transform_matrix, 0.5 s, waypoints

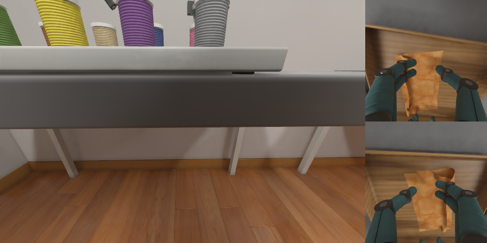R 658 -59 61, -1 0 -100, -99 -11 1, 37, tips 0 -28 145, 12 26 146, -12 26 147. L 632 134 63, -2 -1 -100, 99 11 -2, 38, tips 0 28 145, 12 -27 147, -12 -27 147. Base. Head 0 23. Camera 176 0 3, 92 0 -39, 0 -100 0
right matrix: 0.112 -0.994 -0.015 0.658 -0.994 -0.112 0.001 -0.059 -0.003 0.015 -1.000 0.061; gripper: 0.037; thumb: 0.000 -0.028 0.145; index: 0.012 0.026 0.146; middle: -0.012 0.026 0.147
left matrix: -0.115 0.993 -0.018 0.632 0.993 0.115 -0.008 0.134 -0.006 -0.019 -1.000 0.063; gripper: 0.038; thumb: 0.000 0.028 0.145; index: 0.012 -0.027 0.147; middle: -0.012 -0.027 0.147
base: 0.000 0.000 0.000
head: 0.002 0.400

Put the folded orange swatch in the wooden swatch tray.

right matrix: 0.142 -0.990 -0.010 0.674 -0.990 -0.142 -0.004 -0.061 0.003 0.011 -1.000 0.044; gripper: 0.038; thumb: 0.000 -0.029 0.145; index: 0.012 0.027 0.146; middle: -0.012 0.026 0.146
left matrix: -0.144 0.989 -0.016 0.647 0.990 0.144 -0.010 0.139 -0.008 -0.017 -1.000 0.046; thumb: 0.000 0.029 0.145; middle: -0.012 -0.027 0.146
